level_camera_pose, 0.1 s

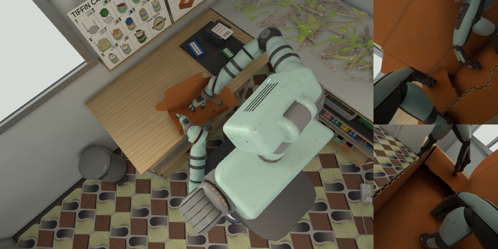R -25 989 461, 0 100 0, -96 0 -28, 36, tips 13 15 104, 18 64 105, 4 63 105. L -101 944 363, -20 96 19, 55 27 -79, 81, tips 12 7 104, 18 -85 105, 3 -89 104. Base. Camera 1764, -8 93 35, 100 9 0
R494747365500600500404500472036t500500500i500500500m500500500 L475736341480596519555527421081t500500500i500500500m500500500 B500500500

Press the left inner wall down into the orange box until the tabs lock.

R494750365500600500404500473037m500501500 L475737340482597518554525420079t501499501m500504501
